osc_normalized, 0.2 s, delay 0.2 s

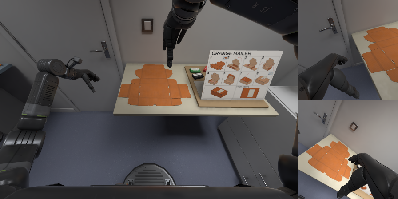R 433 -63 1261, 0 0 -100, 100 0 0, 96, tips 15 -12 123, 21 106 124, 4 106 125, -13 107 122, -28 104 102. L 555 328 1008, -4 -40 -91, -99 -12 10, 96, tips 15 12 123, 21 -106 124, 4 -106 125, -13 -107 122, -28 -104 102. Base. Camera 73 2 1444, 64 0 -77, 0 -100 0

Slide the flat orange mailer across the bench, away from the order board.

[0.000, -0.002, 0.000, 0.000, 0.000, 0.000, -1.00, 0.000, 0.000, 0.000, 0.000, 0.000, 0.000, 0.000, 0.000, 0.000, 0.000, 0.000, 0.000, 0.000, 0.000, 0.000, 0.040, -0.218, -0.026, 0.135, 0.067, -0.131, -1.00, 0.000, 0.000, 0.000, 0.000, 0.000, 0.000, 0.000, 0.000, 0.000, 0.000, 0.000, 0.000, 0.000, 0.000, 0.000, 0.000, 0.000, 0.000]
